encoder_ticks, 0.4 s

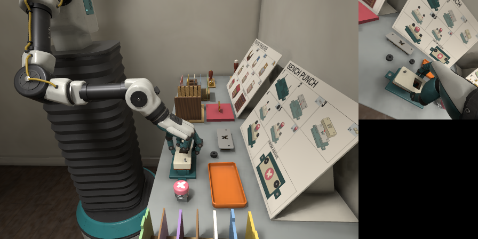R joints -6 37 95 31 -52 10, 423 -442 52, 0 0 -100, 100 -9 0, 44, tips 15 18 124, 24 77 125, 6 77 125, -10 42 57, -21 41 51. Torso joints 451. Base. Camera 439 -998 460, -3 88 -47, 100 0 -7
1983,2468,3125,2396,1461,2165,44,15,18,124,24,77,125,6,77,125,-10,42,57,-21,41,51,451,0,0,2048

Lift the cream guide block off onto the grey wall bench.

1970,2500,3168,2406,1440,2198,30,17,43,118,23,63,123,6,64,121,-10,44,56,-21,42,50,451,0,0,2048
